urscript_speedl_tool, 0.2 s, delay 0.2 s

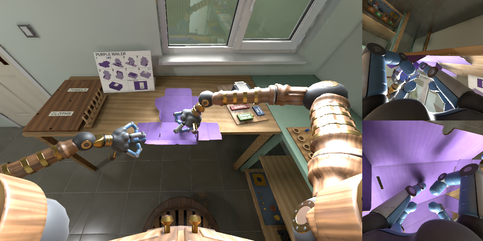R 0 709 472, -45 89 -6, -66 -28 70, 15, tips 0 0 178, 34 0 132, 0 34 132, -34 0 132. L -219 677 391, 68 62 40, -70 71 8, 15, tips 0 0 179, 34 0 132, 0 -34 133, -35 0 132. Base. Head 0 52. Camera 1561, 0 79 61, 100 0 0

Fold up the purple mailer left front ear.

speedl(in_tool([-0.022, 0.028, 0.030, 0.02, 0.01, -0.04]), a=5) # right
rq_move(236) # right
set_thumb([0.000, 0.000, 0.000]) # right
set_index([0.000, 0.000, 0.000]) # right
set_middle([0.000, 0.000, 0.000]) # right
set_ring([0.000, 0.000, 0.000]) # right
speedl(in_tool([0.000, 0.000, 0.000, 0.00, 0.00, 0.00]), a=5) # left
rq_move(236) # left
set_thumb([0.000, 0.000, 0.000]) # left
set_index([0.000, 0.000, 0.000]) # left
set_middle([0.000, 0.000, 0.000]) # left
set_ring([0.000, 0.000, 0.000]) # left
set_base([0.000, 0.000, 0.00])
set_head([0.00, 0.00])
